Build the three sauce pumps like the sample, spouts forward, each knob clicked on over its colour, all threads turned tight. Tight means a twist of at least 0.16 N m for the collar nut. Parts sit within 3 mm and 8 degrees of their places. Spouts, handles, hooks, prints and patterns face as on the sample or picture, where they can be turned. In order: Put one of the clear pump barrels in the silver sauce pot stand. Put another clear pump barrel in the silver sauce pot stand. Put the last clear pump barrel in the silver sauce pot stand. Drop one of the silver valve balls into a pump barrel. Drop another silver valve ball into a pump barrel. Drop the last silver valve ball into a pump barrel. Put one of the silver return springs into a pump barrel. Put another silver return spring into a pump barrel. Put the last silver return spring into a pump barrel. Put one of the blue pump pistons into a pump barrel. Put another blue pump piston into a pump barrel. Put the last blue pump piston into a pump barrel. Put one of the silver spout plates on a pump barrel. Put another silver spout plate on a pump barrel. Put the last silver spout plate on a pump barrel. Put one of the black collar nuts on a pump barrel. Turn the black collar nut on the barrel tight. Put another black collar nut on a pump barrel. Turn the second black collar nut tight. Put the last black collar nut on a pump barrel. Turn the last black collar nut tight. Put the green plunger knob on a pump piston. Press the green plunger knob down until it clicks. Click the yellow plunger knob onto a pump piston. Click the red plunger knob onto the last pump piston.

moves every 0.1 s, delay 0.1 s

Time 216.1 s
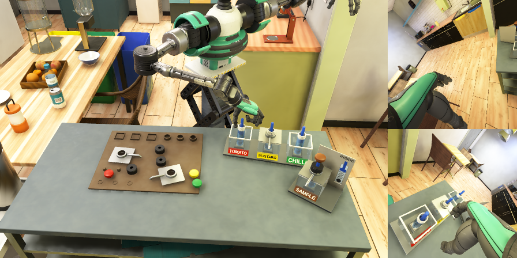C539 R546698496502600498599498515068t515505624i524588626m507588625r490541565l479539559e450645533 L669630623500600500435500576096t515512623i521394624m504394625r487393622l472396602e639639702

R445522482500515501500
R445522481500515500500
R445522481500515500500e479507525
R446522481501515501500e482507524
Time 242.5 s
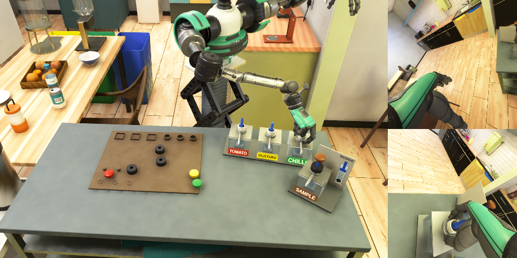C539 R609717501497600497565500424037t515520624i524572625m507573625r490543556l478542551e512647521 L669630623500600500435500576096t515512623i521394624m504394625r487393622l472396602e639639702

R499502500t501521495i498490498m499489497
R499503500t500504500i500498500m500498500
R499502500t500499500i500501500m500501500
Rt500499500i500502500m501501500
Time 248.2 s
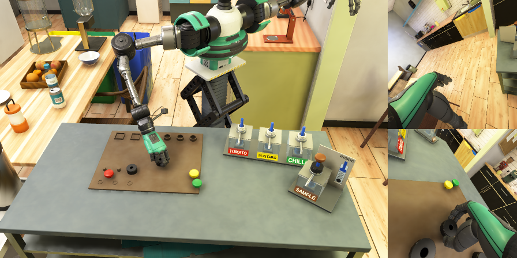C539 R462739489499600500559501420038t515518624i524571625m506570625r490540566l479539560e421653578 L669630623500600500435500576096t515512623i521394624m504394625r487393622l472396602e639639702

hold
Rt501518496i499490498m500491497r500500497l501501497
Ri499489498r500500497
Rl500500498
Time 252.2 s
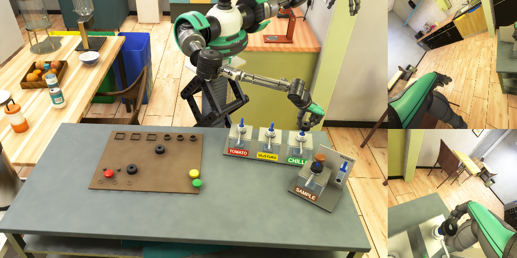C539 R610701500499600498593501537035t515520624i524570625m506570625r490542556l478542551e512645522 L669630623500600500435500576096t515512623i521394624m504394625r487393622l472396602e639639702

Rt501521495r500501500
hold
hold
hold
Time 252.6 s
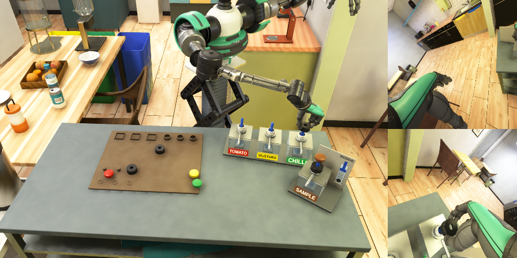C539 R610702500500600498593501537035t514520624i524570625m506570625r490543556l478542551e512645522 L669630623500600500435500576096t515512623i521394624m504394625r487393622l472396602e639639702

hold
R499499501502500500500
R498500501504500499500
R499502501
R499505500
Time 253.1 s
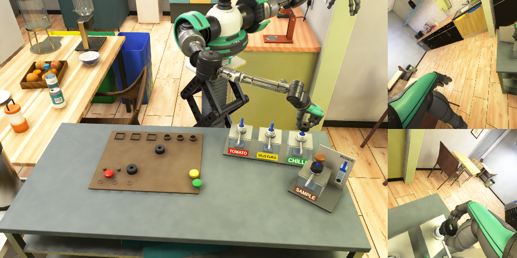C539 R609702501500600502593499537035t514520624i524570625m506570625r490543556l478542551e512646522 L669630623500600500435500576096t515512623i521394624m504394625r487393622l472396602e639639702

R500505500
R500506500
R500505500
R500506501
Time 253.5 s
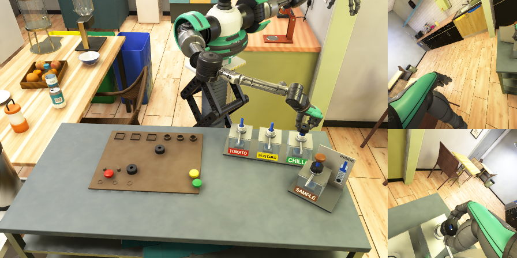C539 R609704501500600502593499537035t514520624i524570625m506570625r490543556l478542551e512647522 L669630623500600500435500576096t515512623i521394624m504394625r487393622l472396602e639639702

R500506500
R500506500
R499506500
R499506501
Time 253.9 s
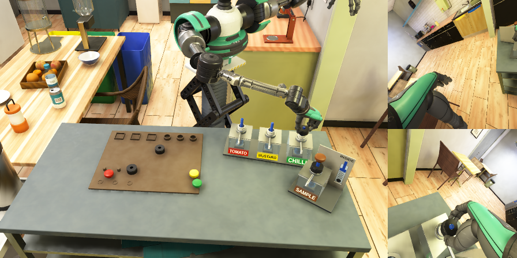C539 R610706500500600502593499537035t514520624i524570625m506570625r490543556l478542551e512648522 L669630623500600500435500576096t515512623i521394624m504394625r487393622l472396602e639639702

R500506500
R500505500
R500505500
R500506500
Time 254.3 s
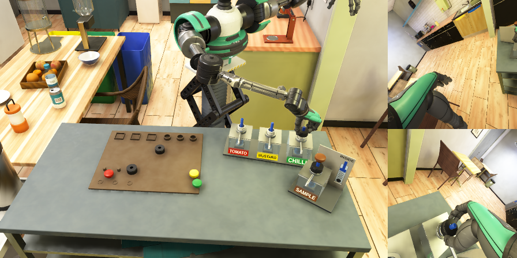C539 R609709501500600502593499537035t514520624i524570625m506570625r490543556l478542551e513650522 L669630623500600500435500576096t515512623i521394624m504394625r487393622l472396602e639639702

R500506500
hold
R500501500
hold
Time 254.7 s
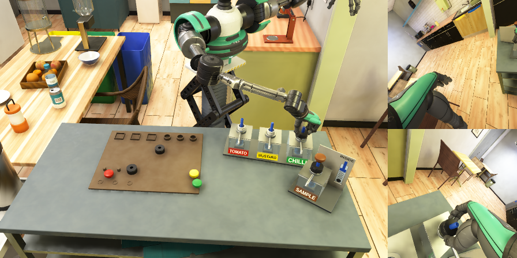C539 R610711500500600502593499537035t514520624i524570625m506570625r490543556l478542551e513651522 L669630623500600500435500576096t515512623i521394624m504394625r487393622l472396602e639639702

hold
R500499500500501500500
R500500500500513501500
R499501500500529501500
R499501500500539500500
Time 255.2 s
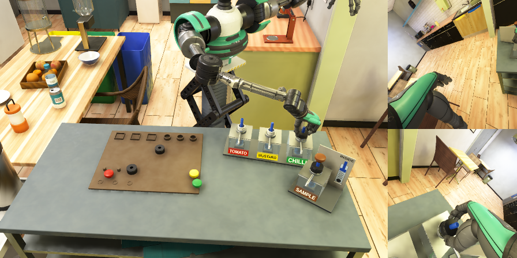C539 R610711500499600502597500525035t514520624i524570625m506570625r490543556l478542551e512650522 L669630623500600500435500576096t515512623i521394624m504394625r487393622l472396602e639639702

R499501501500541500500
R500501501501541500500
R500501501501540501500t504521496
R500501501501528501500
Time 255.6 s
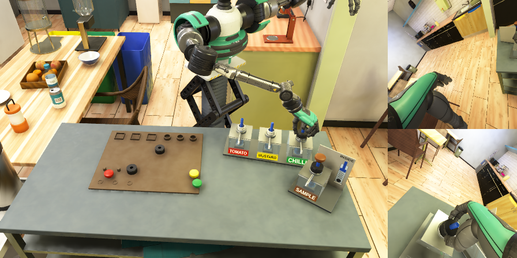C539 R609711500501600502595500470035t513520624i524570625m506570625r490543556l478542551e506640520 L669630623500600500435500576096t515512623i521394624m504394625r487393622l472396602e639639702

R500501501500514500500
R500501500500504500500
hold
hold
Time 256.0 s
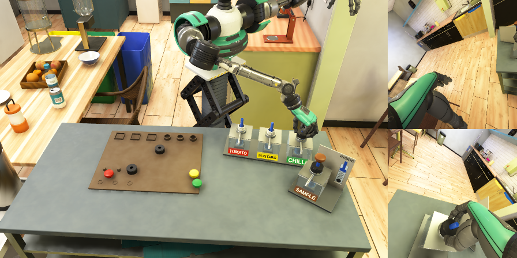C539 R610711501501600502588500452035t514520624i524570625m506570625r490543556l478542551e508635521 L669630623500600500435500576096t515512623i521394624m504394625r487393622l472396602e639639702

hold
Rt503518496i499490498m500493498
R500502500t501507499i500496499m500497499
Rt500499500i500501500m500501500
R500501500t500499500i500501500m500501500
Rt500499500i500502500m500502500
R502501500t500498500i500502500m500502500
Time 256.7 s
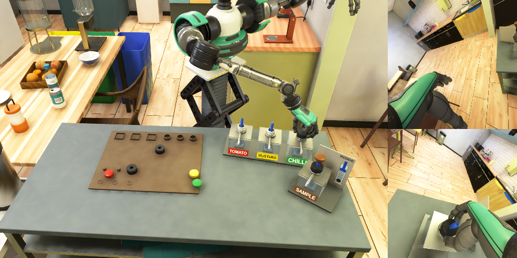C539 R610711501501600502588500452039t514518624i524572625m506571625r490543556l478542551e508635521 L669630623500600500435500576096t515512623i521394624m504394625r487393622l472396602e639639702

R503500499t500496500i500504500m500505500
R504499498t501491500i500510500m500510500r500500503l500500503
R504498498t501488500i500514500m500515500r500498506l500499503
R504499498t501489500i500513500m500513500r500499504l501498506
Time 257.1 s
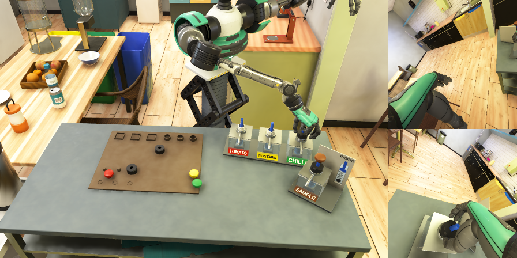C539 R611711500500600502588501452053t514512625i524579625m506579625r490543558l478542553e509635522 L669630623500600500435500576096t515512623i521394624m504394625r487393622l472396602e639639702

R504499498r500498505l500499503
R505499498r500499504l500500503
R505499498r500498503l500500502
R506499499r500500502
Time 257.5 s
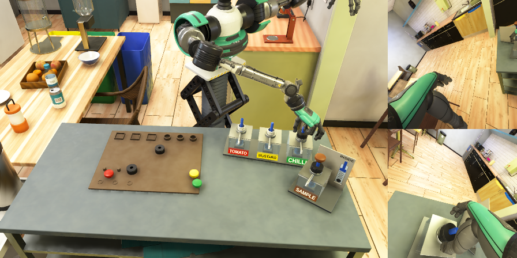C539 R613711499500600502588501452072t515503625i524590625m506590625r490541564l478540557e511636522 L669630623500600500435500576096t515512623i521394624m504394625r487393622l472396602e639639702

R512500503
R518500507t500501500r500500501l500499501
R523500505
R523499497t501504500
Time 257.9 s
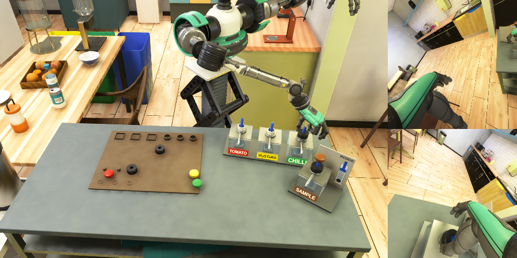C539 R618711501500600503588501452075t515500624i524590625m506590625r490540566l478539559e515637523 L669630623500600500435500576096t515512623i521394624m504394625r487393622l472396602e639639702

R519500487t500505500l501500501
R511500480t499506500
R500501477e507505502
R490501477t495503500e497503498
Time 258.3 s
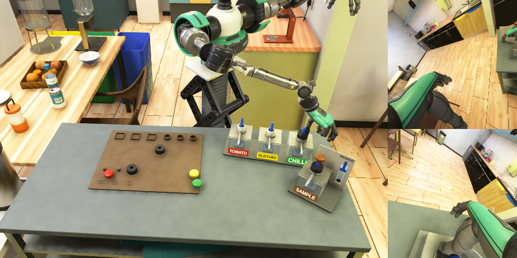C539 R625711496500600503588501452070t519505624i524590625m506590625r490540566l479539560e523641526 L669630624500600500435500576096t515512623i521394624m504394625r487393622l472396602e639639702

R481501483t494500500
R476501492t494497500
R475502504t495491500
R478502514t498488500
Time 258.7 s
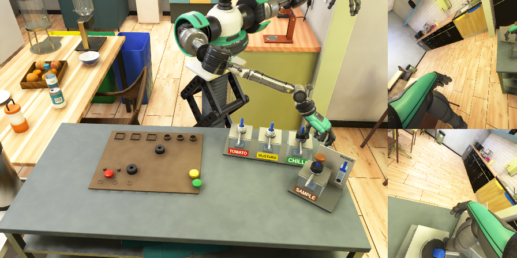C539 R618711490500600502588501452062t513513624i524590625m506590625r490540566l479539560e519641524 L669630623500600500435500576096t515512623i521394624m504394625r487393622l472396602e639639702

R487501522t501488499
R498500525t504491499
R510500523t506494500e506494503
R518500518t507498500e516495506
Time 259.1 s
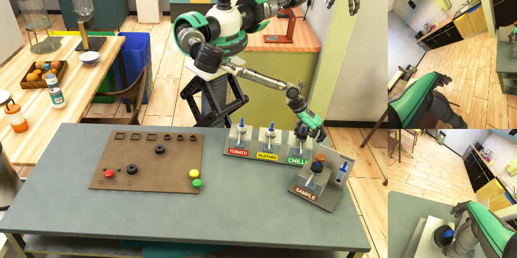C539 R614712498501600502588500452076t509499623i524590625m506590625r490540566l479539560e512638522 L669630623500600500435500576096t515512623i521394624m504394625r487393622l472396602e639639702

R522500508t507501501e520501507
R522501498t505504501e521508507
R517501487t503506501e517511506
R511499480t500506500
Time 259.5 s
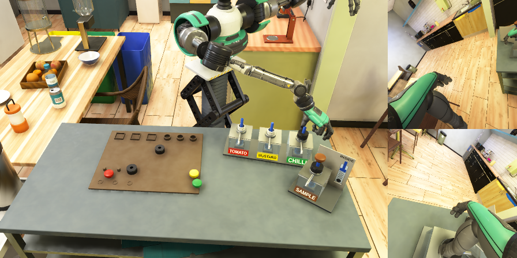C539 R623712500500600503588501452077t518498624i524590625m506590625r490540566l479539560e520639525 L669630624500600500435500576096t515512623i521394624m504394625r487393622l472396602e639639702

R500500477t498505500
R491500478t495504500
R481501483t493501500
R475501490t491498500
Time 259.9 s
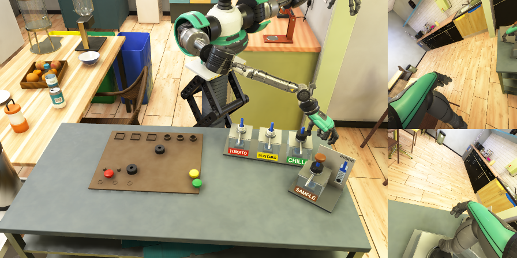C539 R623712492501600503588501452065t522509625i524590625m506590625r490540566l479539560e523642525 L670630624500600499435500576096t515512623i521394624m504394625r487393622l472396602e639639702

R474502502t491491500
R476503513t494485499
R486501523t499486499e484486497
R496500527t503489499
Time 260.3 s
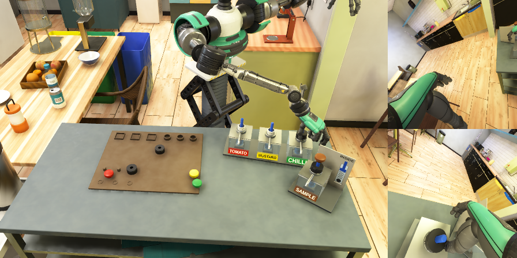C539 R614712493500600502588501452069t509506624i524590625m506590625r490540566l479539560e514640522 L669630623500600500435500576096t515512623i521394624m504394625r487393622l472396602e639639702

R510499525t505493500
R518501518t505498500
R523501506t504501500
R523501496t503504501
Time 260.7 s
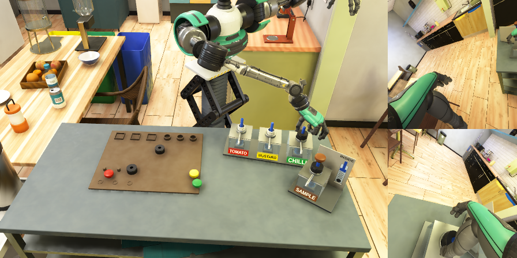C539 R618712501500600502588501452078t514497624i524590625m506590625r490540566l479539560e515637523 L669630624500600500435500576096t515512623i521394624m504394625r487393622l472396602e639639702

R518500486t501505501
R508500482t499506501
R487500491t498506500
R467501503e469486489
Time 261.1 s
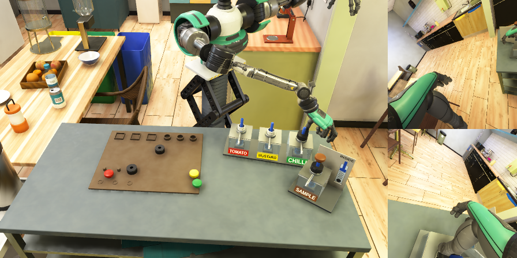C539 R624713497500600503588501452074t521501624i524590625m506590625r490540566l479539560e523641526 L669630624500600500435500576096t515512623i521394624m504394625r487393622l472396602e639639702

R459502508t492503500
R461503506t488497500
R475502503t487498499
R490501503t496498499
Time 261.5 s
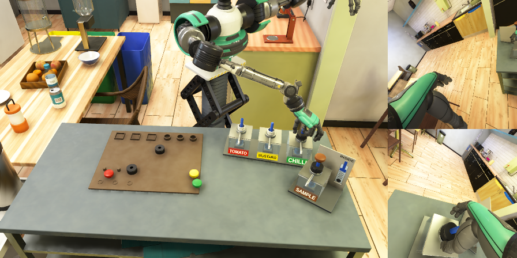C539 R610713500501600502587500452069t514505625i524590625m506590625r490540566l479539560e511636522 L669630624500600499435501576096t515512623i521394624m504394625r487393622l472396602e639639702

Rt502498500
hold
R500499501
hold
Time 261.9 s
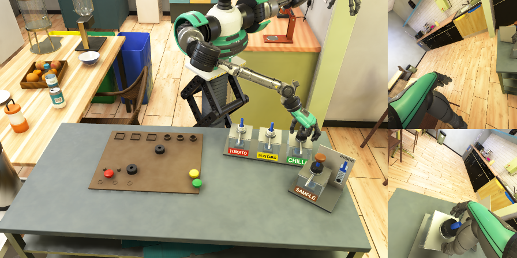C539 R610713500500600502588501452071t514503624i524590625m506590625r490540566l479539560e508636521 L669630623500600500435500576096t515512623i521394624m504394625r487393622l472396602e639639702

Rt501500500
hold
hold
R504499499
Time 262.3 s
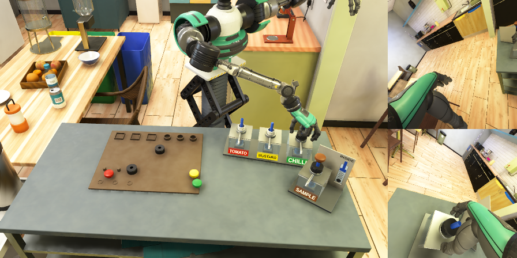C539 R609713500501600502588501452071t515503624i524590625m506590625r490540566l479539560e508636521 L669630623500600500435500576096t515512623i521394624m504394625r487393622l472396602e639639702

R507497497
R510496495
R510496495
R514498502
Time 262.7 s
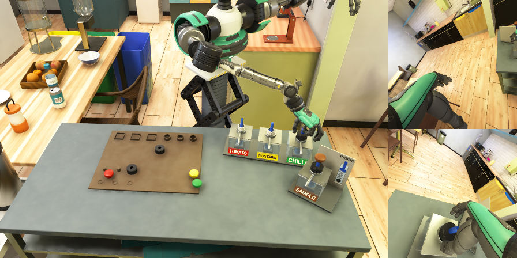C539 R612712499500600502588501452071t515503624i524590625m506590625r490540566l479539560e510637522 L669630623500600500435500576096t515512623i521394624m504394625r487393622l472396602e639639702

R519500507
R523500505
R523500498e524506507
R519500487t500505501e520508507
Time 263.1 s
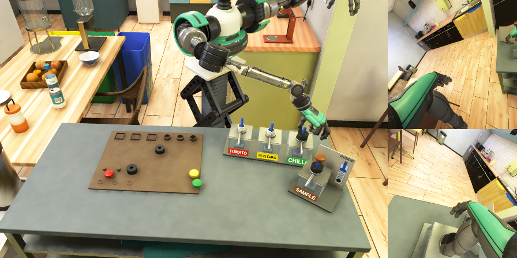C539 R620712501500600503588501452076t516499624i524590625m506590625r490540566l479539560e517638523 L669630624500600500435501576096t515512623i521394624m504394625r487393622l472396602e639639702

R512501479t499506501e515511505
R501500475t497506500e506508502
R490501475t493504500
R480501482t492501499
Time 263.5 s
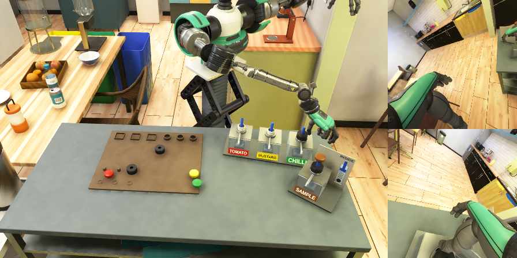C539 R624712494500600503588501452068t520507625i524590625m506590625r490540566l479539560e523642526 L670630624500600499435500576096t515512623i521394624m504394625r487393622l472396602e639639702

R475501491t493497499
R474501503t495492499
R478501514t498490500
R487500522t501491500
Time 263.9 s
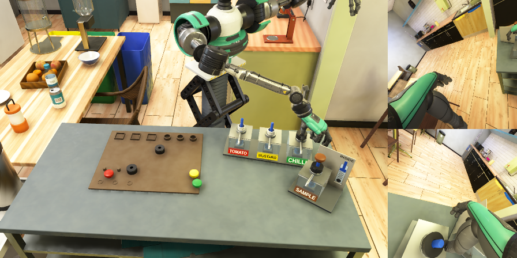C539 R615712491501600502588501452067t511508624i524590625m506590625r490540566l479539560e516641523 L669630623500600500435500576096t515512623i521394624m504394625r487393622l472396602e639639702

R495499524t503494500
R496501519t504497500
R492501511t504500500e493492499
R490501505t502502500
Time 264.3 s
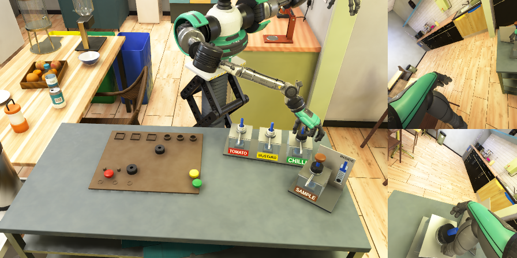C539 R612713499501600502588500452074t513501624i524590625m506590625r490540566l479539560e511638522 L669630624500600500435500576096t515512623i521394624m504394625r487393622l472396602e639639702

R492500503
R495501502
R497501501
hold
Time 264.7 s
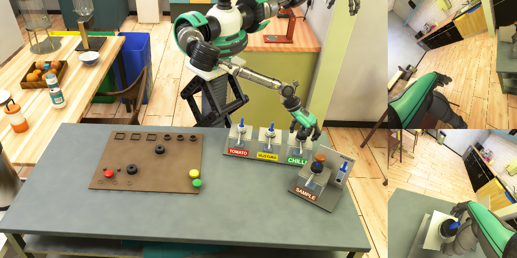C539 R609713500501600502588500452072t514502624i524590625m506590625r490540566l479539560e508636521 L669630623500600500435500576096t515512623i521394624m504394625r487393622l472396602e639639702

hold
hold
hold
R500499500500486500500t501507500i500495500m500495500
R500499500500472500500
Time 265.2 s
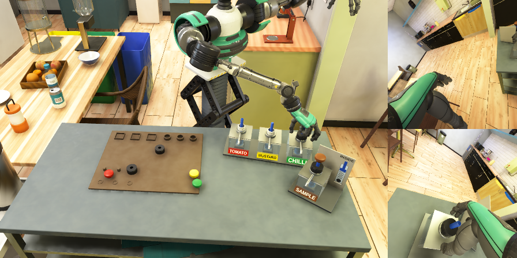C539 R609713500501600502588501452072t514502624i524590625m506590625r490540566l479539560e508636521 L669630623500600500435500576096t515512623i521394624m504394625r487393622l472396602e639639702

R500500499500463499500t500507500i500495500m500495500e493532496
R500500499500461499500t500505500i500495500m500495500
R499501499500460499500t500507500m500497500l500500499
R500499500500458499500t500502500m500498500l500500499
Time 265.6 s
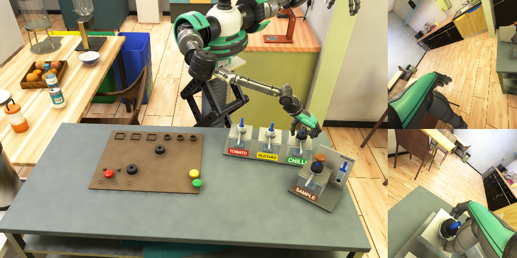C539 R609713500499600503600501495058t515510624i524584625m506584625r490540566l479539560e506646520 L669630623500600500435500576096t515512623i521394624m504394625r487393622l472396602e639639702

R500500501500457499500t500507500i499496500m500497500r500500499
R501499500499458498500t500499500i499500500m500499500r499500500l500500501
R501500500499464499500i500501500l500500501
R500500500500479499500r500500501
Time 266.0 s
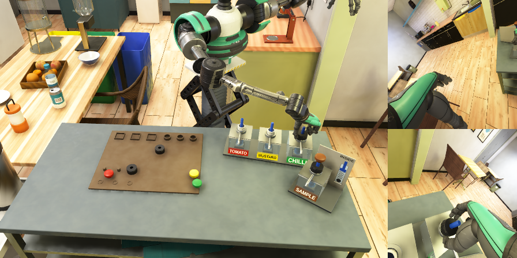C539 R609713500500600502586499551049t515516624i523580625m506580625r490540565l479539559e518655524 L669630623500600500435500576096t515512623i521394624m504394625r487393622l472396602e639639702

R499500500500492500500
hold
hold
hold
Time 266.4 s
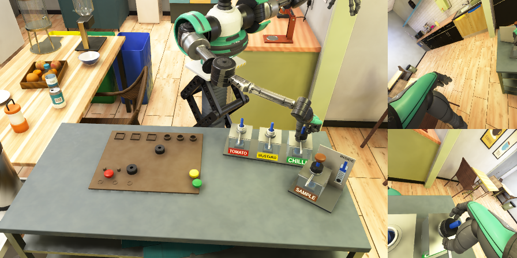C539 R609713500500600502575498567053t515513624i524581625m506581625r490540566l479539560e526656528 L669630623500600500435500576096t515512623i521394624m504394625r487393622l472396602e639639702

hold
R501498500t500504500i500496500m500496500
R502498501t500505500i500495500m500495500
R501498501i500495500
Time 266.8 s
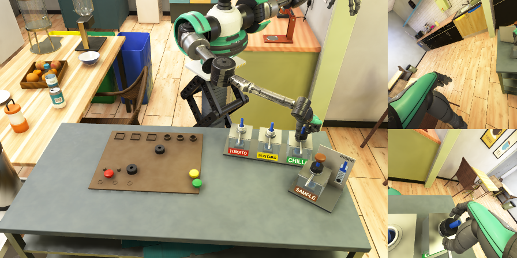C539 R609713500500600502575498566052t515513624i524581625m506580625r490540566l479539560e526656528 L669630623500600500435500576096t515512623i521394624m504394625r487393622l472396602e639639702

Rt500504500i500495500m500495500
Rt500503500i500495500m500495500
R500500500500502500500t500503500i500495500
R500500499500515501500t500504500i500495500m500496500
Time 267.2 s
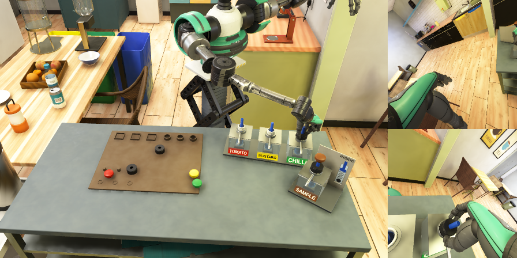C539 R609713500500600502575498566040t515518624i524574625m506574625r490540566l479539560e526656528 L669630623500600500435500576096t515512623i521394624m504394625r487393622l472396602e639639702

R500500500500528501500t500499500i500499500m500496500e461493483
R499500500500536500500i500501500m500496500
R498500501500537500500t501506499i499497499m500499499
R499500501500537500500t502519497i499491498m500494498r500500497l500500498
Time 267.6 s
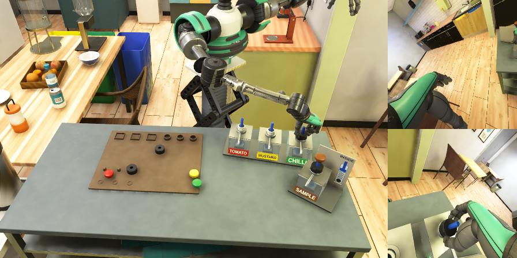C539 R610713500499600502592500539039t514517624i524572626m506570625r490540566l479539560e514653523 L669630623500600500435500576096t515512623i521394624m504394625r487393622l472396602e639639702

R500500501500537500500t503529493i498486497m500490496l501500497e480476495
R500500501501538500500t503530491i498484496m500487495r500500497
R499500501501538500500t503529491i498483496m500486495r500500497l501501497
R499500501501537501500r500500497
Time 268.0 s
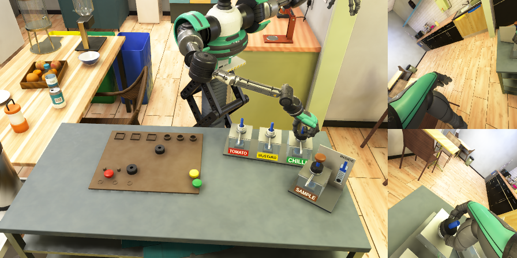C539 R609713500500600502599500488034t514521624i524571625m506570625r490540563l479539557e506645520 L669630623500600500435500576096t515512623i521394624m504394625r487393622l472396602e639639702

R500500501500537501500r500500497l500500498
R500500501500538501500t504529491r500500497l500500498e516483505
R500500501500538501500
R501500501500538502500t505529491r500501497l500501498
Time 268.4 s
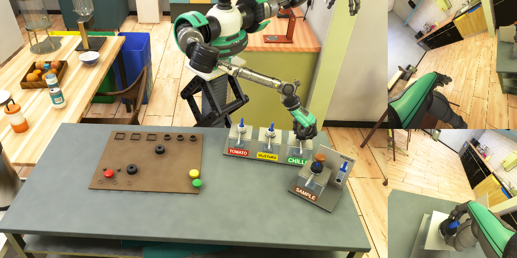C539 R609713500501600502581501441034t513521624i524571625m506570625r490540560l479540555e508636521 L669630623500600500435500576096t515512623i521394624m504394625r487393622l472396602e639639702

R501500500500538502500e527495509
R501500500500538502500
R501500501500539502500t506529491r500501499l500501498
R501500501500539501500
